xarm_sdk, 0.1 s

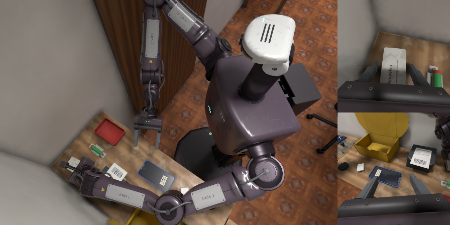R 405 -2 156, 29 76 -58, 93 -36 0, 78. L 738 -9 26, 47 -41 -78, -65 -76 0, 76. Base. Camera 370 245 1024, -9 -39 -92, -97 23 0
right.set_servo_cartesian([404.7, -1.9, 155.6, 179.6, -54.4, 69.4])
right.set_gripper_position(603)
left.set_servo_cartesian([738.5, -8.5, 26.3, 179.9, -38.5, -40.9])
left.set_gripper_position(590)
base.move(0.0, 0.0, 0.0)

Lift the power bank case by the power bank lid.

right.set_servo_cartesian([404.5, -2.1, 155.6, 179.6, -54.4, 69.3])
left.set_servo_cartesian([739.4, -8.8, 26.2, 179.9, -38.5, -40.8])
left.set_gripper_position(280)
base.move(-0.1, 0.0, 0.0)
